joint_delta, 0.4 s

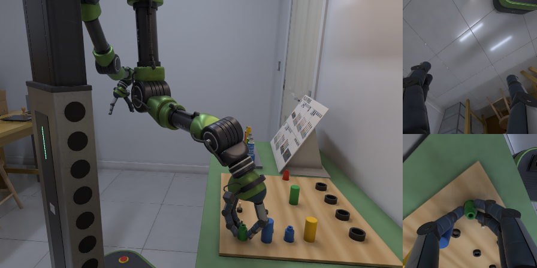R joints 97 -4 91 14 -50 158, 51 -641 34, 0 0 -100, -18 98 0, 13, tips 0 -16 145, 12 15 147, -12 12 146. L joints 41 32 53 -27 -115 -46, 442 593 98, 0 0 -100, -100 0 0, 126, tips 0 75 145, 12 -74 147, -12 -74 147. Torso joints 765. Base. Camera -451 -983 433, 69 68 -26, 70 -71 2

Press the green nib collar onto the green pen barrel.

R455457652499388503487t500514494i500490496m500489496 L500501499500500500500 B500500500
